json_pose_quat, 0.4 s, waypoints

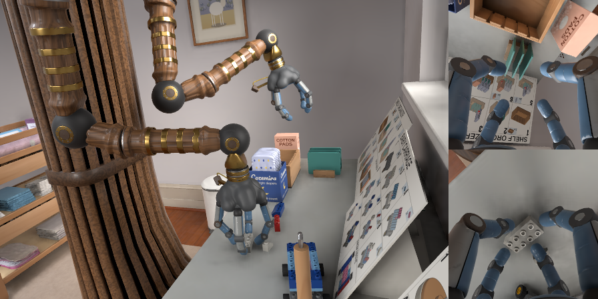R 445 -102 25, 0 0 -100, 98 19 0, 45, tips 0 -32 179, 47 0 179, 0 32 179, -47 0 179. L 499 420 266, 28 14 -95, -88 42 -20, 80, tips 0 50 179, 50 0 179, 0 -50 179, -50 0 179. Camera 752 -835 526, -40 87 -29, 92 38 -13
{"right": {"position": [0.445, -0.102, 0.025], "rotation": [0.001, 0.638, 0.770, 0.000], "gripper": 0.045, "thumb": [0.000, -0.032, 0.179], "index": [0.047, 0.000, 0.179], "middle": [0.000, 0.032, 0.179], "ring": [-0.047, 0.000, 0.179]}, "left": {"position": [0.499, 0.420, 0.266], "rotation": [0.158, -0.538, 0.828, -0.019], "gripper": 0.080, "thumb": [0.000, 0.050, 0.179], "index": [0.050, 0.000, 0.179], "middle": [0.000, -0.050, 0.179], "ring": [-0.050, 0.000, 0.179]}}

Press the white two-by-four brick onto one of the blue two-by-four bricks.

{"right": {"position": [0.445, -0.101, 0.025], "rotation": [0.000, 0.638, 0.770, 0.000], "gripper": 0.035, "thumb": [0.000, -0.027, 0.179], "index": [0.042, 0.000, 0.179], "middle": [0.000, 0.028, 0.179], "ring": [-0.042, 0.000, 0.179]}, "left": {"position": [0.500, 0.420, 0.266], "rotation": [0.160, -0.537, 0.828, -0.019], "middle": [0.000, -0.049, 0.179], "ring": [-0.049, 0.000, 0.179]}}
